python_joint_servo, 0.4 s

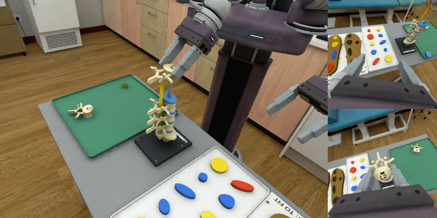R joints -36 21 27 108 -91 35 -37, 472 -47 288, 62 -26 -74, -40 -92 0, 48. L joints 37 2 74 92 95 47 12, 400 244 217, 60 -46 -65, -64 -77 -5, 94. Torso joints 814. Base. Camera 875 191 532, -66 -41 -63, -57 82 6
right.servo_j([-0.632, 0.364, 0.472, 1.889, -1.594, 0.617, -0.643])
right.gripper.move(0.048)
left.servo_j([0.648, 0.028, 1.299, 1.603, 1.659, 0.818, 0.216])
left.gripper.move(0.094)
torso.move(0.814)
base.move(0.000, 0.000, 0.000)

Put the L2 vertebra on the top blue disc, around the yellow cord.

right.servo_j([-0.628, 0.441, 0.583, 1.806, -1.742, 0.622, -0.466])
right.gripper.move(0.045)
left.servo_j([0.646, 0.024, 1.298, 1.606, 1.660, 0.817, 0.217])
torso.move(0.813)
